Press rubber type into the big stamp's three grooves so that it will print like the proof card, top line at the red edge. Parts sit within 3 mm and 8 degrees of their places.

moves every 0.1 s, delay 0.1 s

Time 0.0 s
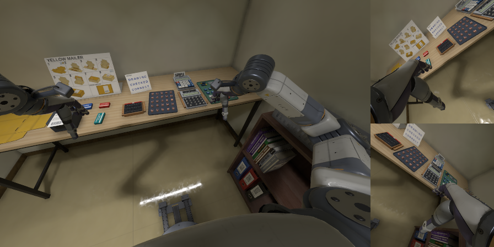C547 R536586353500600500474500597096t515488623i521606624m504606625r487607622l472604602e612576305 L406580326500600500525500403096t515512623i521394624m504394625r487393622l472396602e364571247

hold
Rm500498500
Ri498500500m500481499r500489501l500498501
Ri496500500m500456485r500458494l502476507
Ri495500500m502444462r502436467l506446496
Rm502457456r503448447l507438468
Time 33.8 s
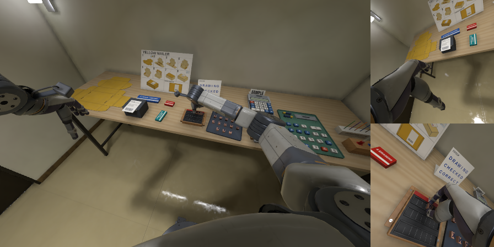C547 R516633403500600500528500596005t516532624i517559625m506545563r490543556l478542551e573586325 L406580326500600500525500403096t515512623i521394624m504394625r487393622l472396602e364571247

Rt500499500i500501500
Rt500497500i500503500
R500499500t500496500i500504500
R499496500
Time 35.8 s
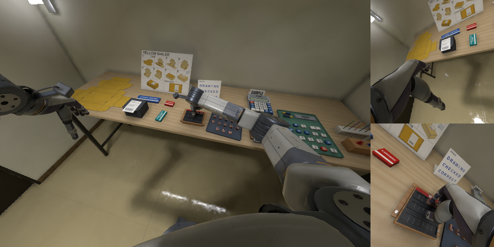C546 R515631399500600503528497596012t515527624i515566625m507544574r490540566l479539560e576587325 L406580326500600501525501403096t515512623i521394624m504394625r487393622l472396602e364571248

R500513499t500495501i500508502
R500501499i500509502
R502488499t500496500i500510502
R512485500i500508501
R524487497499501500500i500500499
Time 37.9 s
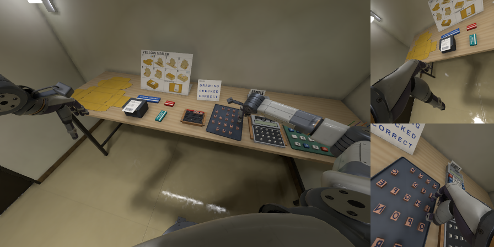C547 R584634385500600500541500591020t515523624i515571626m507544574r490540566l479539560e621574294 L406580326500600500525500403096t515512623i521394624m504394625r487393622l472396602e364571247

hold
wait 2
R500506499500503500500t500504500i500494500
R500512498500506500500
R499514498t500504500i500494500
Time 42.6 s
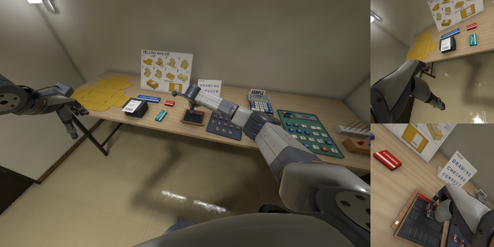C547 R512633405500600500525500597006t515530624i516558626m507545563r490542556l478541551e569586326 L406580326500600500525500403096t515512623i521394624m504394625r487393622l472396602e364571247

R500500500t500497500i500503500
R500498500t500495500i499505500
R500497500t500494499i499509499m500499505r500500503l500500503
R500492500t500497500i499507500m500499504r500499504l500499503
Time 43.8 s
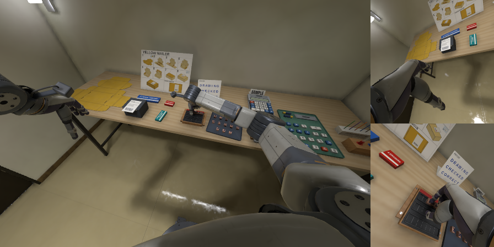C547 R512631399500600501526499597013t515526624i515565625m506544573r490541565l478540559e573586325 L406580326500600500525500403096t515512623i521394624m504394625r487393622l472396602e364571247

hold
Rr500499501l500499501
Ri500502501
R499515498497500500500
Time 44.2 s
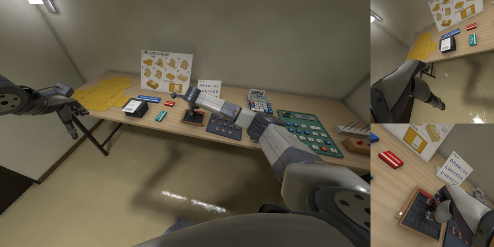C547 R512631400500600502526498597013t515526624i515565625m506544574r490540566l478539560e573587325 L406580326500600501525501403096t515512623i521394624m504394625r487393622l472396602e364571247

hold
Ri500503501
hold
R500513499t500496500i500508501
R500501499i500509501
R502489499
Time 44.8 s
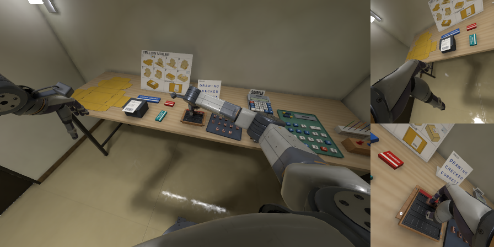C547 R511631399500600502526498597016t515525624i515567625m506544574r490540566l478539560e573586326 L406580326500600501525501403096t515512623i521394624m504394625r487393622l472396602e364571248

R513484497i500507501
R526486491499501500500i500499500
R541494485500503500500i500497500
R549499482500503500500e544501480
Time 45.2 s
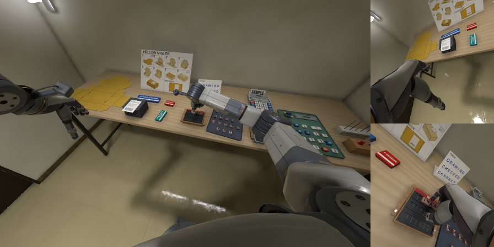C547 R519626396500600500527500596021t515523624i515574626m506544574r490540566l478539560e583584322 L406580326500600500525500403096t515512623i521394624m504394625r487393622l472396602e364571247

R553506481500503500500i500498500
R552511482499503500500
R550514482499503500500
R545515484
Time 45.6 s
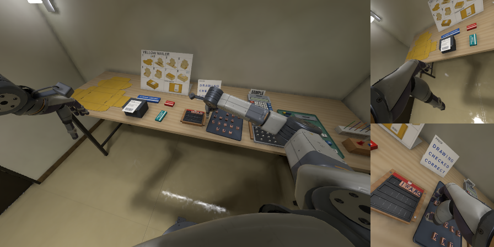C547 R540629388500600500531500595020t515522624i515572626m506544574r490540566l478539560e601584311 L406580326500600500525500403096t515512623i521394624m504394625r487393622l472396602e364571247

R533514488500502500500
R521511493
R509506497
hold
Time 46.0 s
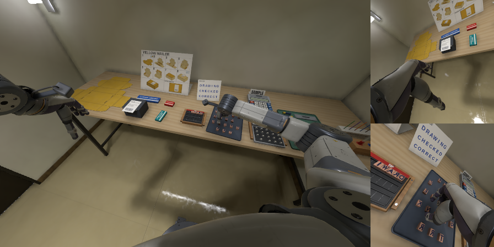C547 R553634383500600500533500594020t515522624i515572626m506544574r490540566l478539560e609582305 L406580326500600500525500403096t515512623i521394624m504394625r487393622l472396602e364571247

hold
hold
R500500500
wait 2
R501507500t500505500i500494500
R501513499
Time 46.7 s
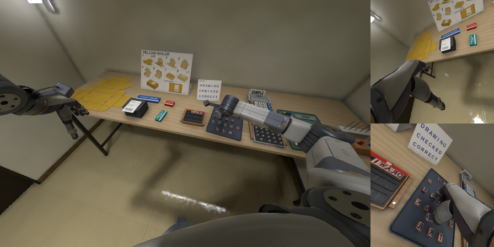C547 R553635383500600500533500594020t515522624i515572626m506544574r490540566l478539560e609582305 L406580326500600500525500403096t515512623i521394624m504394625r487393622l472396602e364571247

R501514499t500505500i500493500
R500509500t500504500i500493500
R500504500t500504500i500493500
Rt500504500i501493500
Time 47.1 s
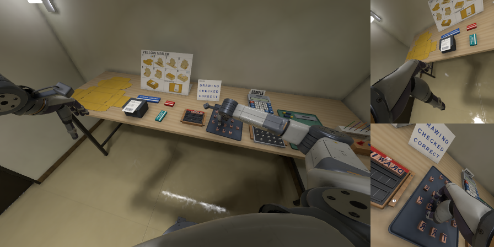C547 R553639383500600500534500594010t515528624i515563626m506544574r490540566l478539560e608584305 L406580326500600500525500403096t515512623i521394624m504394625r487393622l472396602e364571247

Rt500504500i501492499
Rt500503499i501495498
Rt501509497i502489496m500500498r500501498l501501498
R500499500t501516495i502484494m500500497r500500497
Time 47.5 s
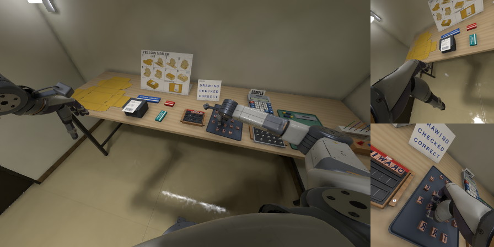C547 R553639383500600500533500594006t515530624i516559626m506544574r490540566l478539560e609584305 L406580326500600500525500403096t515512623i521394624m504394625r487393622l472396602e364571247

R500491500t502518494i503484494l501501497
R498481501i503483494m500500497r500500497
R489474506m500500497r500500497l501500498
R478473511500499500500m500500497r500500497l500500498
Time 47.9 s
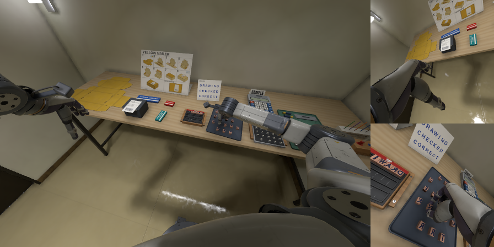C547 R553634383500600500533500594005t515531624i517558626m506544570r490540562l479540557e608582306 L406580326500600500525500403096t515512623i521394624m504394625r487393622l472396602e364571247

R465479517500498500500m500500497r500500497l500500498
R458487521500498500500
R454494522500498500500m500500497r500501497l500501498
R454498522500498500500
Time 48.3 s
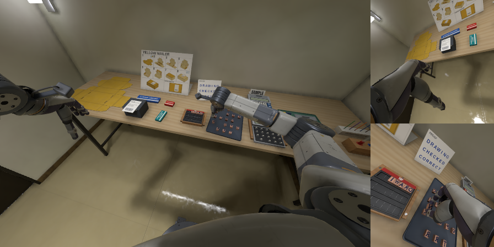C547 R535626392500600500531500595005t515531624i517558626m506544567r490540559l479540554e594583317 L406580326500600500525500403096t515512623i521394624m504394625r487393622l472396602e364571247

R455500522500498500500m500500497r500501498l500501498
R455501522500497500500
R457504520
R461507518501498500500m500501498r500501499l500501498
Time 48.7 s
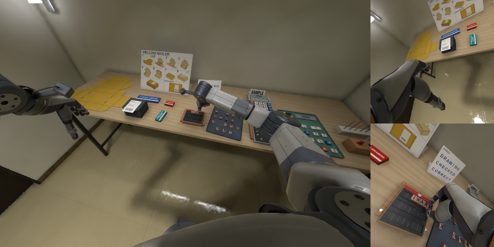C547 R519627400500600499528501596005t515531624i517558626m507544564r490541557l478541552e575584325 L406580326500600500525500403096t515512623i521394624m504394625r487393622l472396602e364571247

R471509514
R482509509501499500500
R492505504r499501499
hold
